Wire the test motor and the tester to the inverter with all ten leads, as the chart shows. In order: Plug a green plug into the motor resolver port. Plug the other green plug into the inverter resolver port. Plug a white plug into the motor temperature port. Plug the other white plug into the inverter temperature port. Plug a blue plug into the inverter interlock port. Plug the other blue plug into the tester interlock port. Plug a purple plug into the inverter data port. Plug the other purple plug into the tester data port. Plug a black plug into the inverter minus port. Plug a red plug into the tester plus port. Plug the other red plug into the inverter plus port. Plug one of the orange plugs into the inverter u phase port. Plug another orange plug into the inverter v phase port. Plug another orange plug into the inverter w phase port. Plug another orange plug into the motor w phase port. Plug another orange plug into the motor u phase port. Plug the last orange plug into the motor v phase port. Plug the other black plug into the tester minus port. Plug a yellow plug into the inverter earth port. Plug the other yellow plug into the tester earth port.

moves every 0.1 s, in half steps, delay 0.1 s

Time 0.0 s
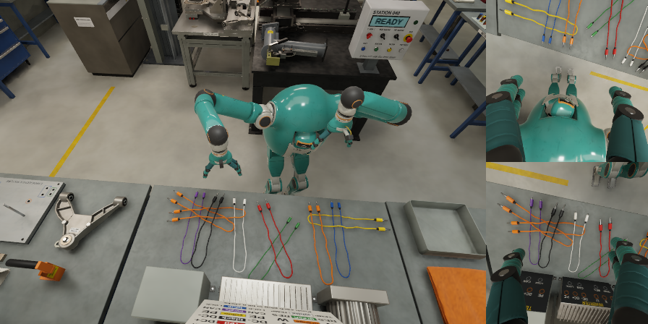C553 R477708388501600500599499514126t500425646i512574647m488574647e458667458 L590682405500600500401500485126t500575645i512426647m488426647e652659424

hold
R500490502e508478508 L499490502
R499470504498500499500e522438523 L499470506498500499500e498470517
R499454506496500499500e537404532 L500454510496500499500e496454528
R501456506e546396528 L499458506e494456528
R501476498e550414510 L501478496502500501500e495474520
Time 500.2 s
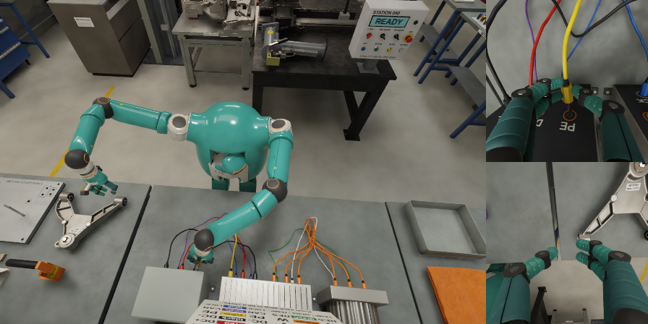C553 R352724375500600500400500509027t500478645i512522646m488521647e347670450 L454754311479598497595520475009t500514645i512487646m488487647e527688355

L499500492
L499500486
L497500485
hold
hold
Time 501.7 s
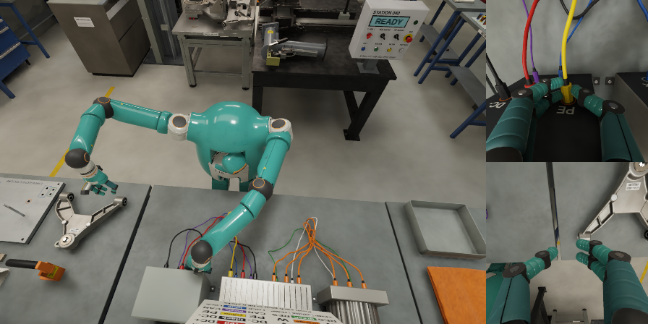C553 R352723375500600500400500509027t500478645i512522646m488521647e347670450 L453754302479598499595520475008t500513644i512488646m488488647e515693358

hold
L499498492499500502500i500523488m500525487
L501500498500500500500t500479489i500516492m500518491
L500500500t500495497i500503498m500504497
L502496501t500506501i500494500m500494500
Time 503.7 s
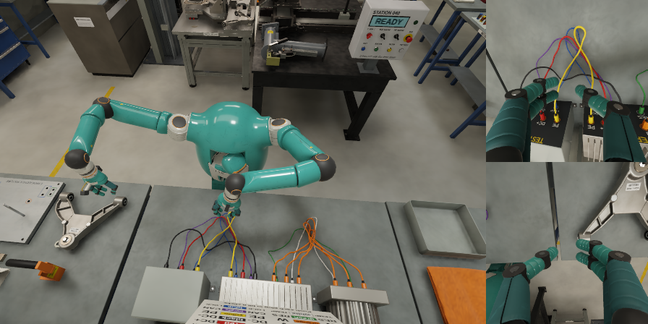C553 R352724375500600500400500509027t500478645i512522646m488521647e347670450 L480727350478598498595520475024t500521646i512480647m488480646e566664363

L500500500
hold
hold
hold
hold
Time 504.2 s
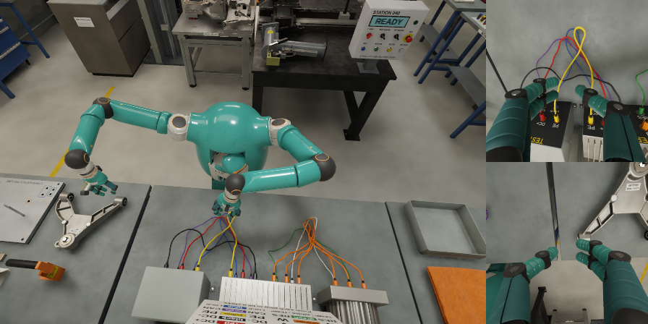C553 R352723375500600500400500509027t500478645i512522646m488521647e347670450 L480727350479598498595520475024t500521645i512480647m488480646e566664363

hold
hold
hold
hold
hold
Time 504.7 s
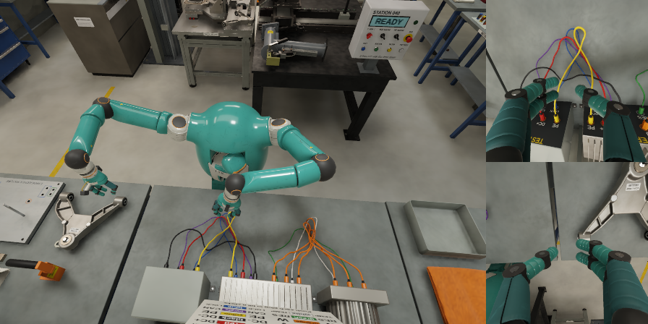C553 R352723375500600500400500509027t500478645i512522646m488521647e347670450 L480727350479598498595520475024t500521645i512480647m488480646e566664363

done
